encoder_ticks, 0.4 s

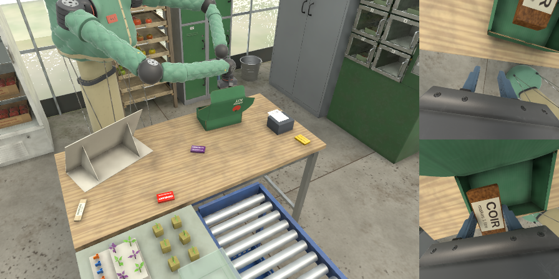R joints 72 9 -95 77 74 -78 109, 790 163 153, -1 0 -100, -62 -78 1, 54. L joints 65 59 -91 111 -113 67 -162, 693 300 162, 11 -9 -99, -61 -79 0, 40. Torso joints 901. Base. Camera 1474 -1308 1135, -37 68 -63, 88 48 0
2867,2148,964,2921,2892,1157,3285,54,2793,2714,1018,3308,759,2810,207,40,901,0,0,2048

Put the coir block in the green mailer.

2842,2136,957,2886,2870,1184,3275,49,2793,2714,1017,3309,758,2810,208,40,902,0,0,2048
